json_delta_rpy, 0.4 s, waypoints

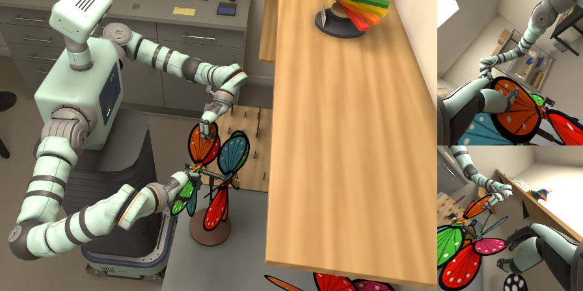R 415 -392 1248, 41 25 -88, 48 76 44, 26, tips 13 20 104, 20 59 106, 5 58 105. L 427 -170 1198, -5 -44 -90, 42 80 -42, 0, tips 35 -55 91, 18 -37 102, 3 -20 91. Base. Camera 507 -881 1994, -4 66 -75, 99 10 3

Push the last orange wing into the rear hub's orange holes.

{"right": {"position": {"x": -0.1, "y": -0.1, "z": -0.1}, "thumb": {"thumb_x": 0.1, "thumb_y": -0.1, "thumb_z": 0.0}, "index": {"index_x": 0.0, "index_y": -0.3, "index_z": -0.4}, "middle": {"middle_x": 0.0, "middle_y": 0.2, "middle_z": 0.1}}, "left": {"position": {"x": 9.0, "y": 36.6, "z": -30.8}, "rotation": {"roll": -25.0, "pitch": 6.4, "yaw": -0.9}, "thumb": {"thumb_x": -12.1, "thumb_y": -20.7, "thumb_z": -19.8}, "index": {"index_x": -5.4, "index_y": 19.5, "index_z": -14.5}, "middle": {"middle_x": -0.1, "middle_y": -0.7, "middle_z": 0.4}}, "base": {"forward": -0.1, "left": -0.1, "turn_left": 0.0}}
